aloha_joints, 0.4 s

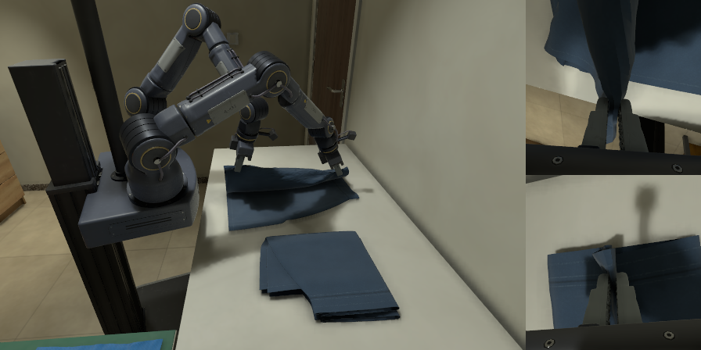R joints -11 69 -5 65 -33 23 50, 704 -71 853, 48 10 -87, -23 -95 -23, 6. L joints -41 54 2 100 -22 62 49, 324 -22 918, -19 28 -94, -23 -94 -24, 10. Torso joints 558. Base. Camera 93 -914 1364, 30 83 -46, 94 -35 -1
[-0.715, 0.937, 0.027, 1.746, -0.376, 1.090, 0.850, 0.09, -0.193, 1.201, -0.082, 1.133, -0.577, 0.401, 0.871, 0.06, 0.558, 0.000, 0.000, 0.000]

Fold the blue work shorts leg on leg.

[-0.773, 1.044, 0.021, 1.668, -0.369, 1.102, 0.913, 0.05, -0.135, 1.197, -0.038, 1.157, -0.567, 0.349, 0.836, 0.07, 0.558, 0.000, 0.000, 0.000]
